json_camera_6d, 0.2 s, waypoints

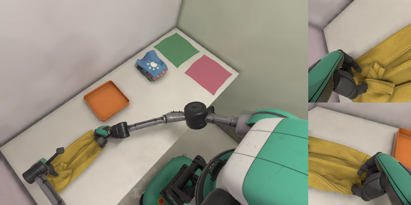R -288 213 952, -33 75 57, -72 -59 36, 16, tips 15 26 125, 15 69 126, 6 44 71, -10 41 65, -22 39 59. L -473 326 850, 12 65 75, 79 39 -47, 16, tips 15 -25 124, 15 -69 125, 6 -44 73, -10 -41 64, -22 -40 58. Base. Camera 992, 10 -46 -88
{"right": {"position": [-0.288, 0.213, 0.952], "rotation": [-0.613, 0.289, -0.736, -0.717, -0.594, 0.364], "gripper": 0.016, "thumb": [0.015, 0.026, 0.125], "index": [0.015, 0.069, 0.126], "middle": [0.006, 0.044, 0.071], "ring": [-0.010, 0.041, 0.065], "little": [-0.022, 0.039, 0.059]}, "left": {"position": [-0.473, 0.326, 0.850], "rotation": [0.595, -0.654, 0.467, 0.794, 0.389, -0.467], "gripper": 0.016, "thumb": [0.015, -0.025, 0.124], "index": [0.015, -0.069, 0.125], "middle": [0.006, -0.044, 0.073], "ring": [-0.010, -0.041, 0.064], "little": [-0.022, -0.040, 0.058]}, "base": [0.000, 0.000, 0.000]}

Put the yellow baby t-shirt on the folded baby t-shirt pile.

{"right": {"position": [-0.288, 0.213, 0.952], "rotation": [-0.613, 0.289, -0.736, -0.717, -0.594, 0.364], "gripper": 0.015, "thumb": [0.015, 0.026, 0.125], "index": [0.015, 0.068, 0.126], "middle": [0.006, 0.044, 0.073], "ring": [-0.010, 0.040, 0.066], "little": [-0.021, 0.039, 0.058]}, "left": {"position": [-0.473, 0.326, 0.850], "rotation": [0.595, -0.654, 0.467, 0.794, 0.389, -0.467], "gripper": 0.015, "thumb": [0.015, -0.026, 0.124], "index": [0.015, -0.069, 0.125], "middle": [0.007, -0.044, 0.075], "ring": [-0.010, -0.040, 0.066], "little": [-0.021, -0.039, 0.060]}, "base": [0.000, 0.000, 0.000]}
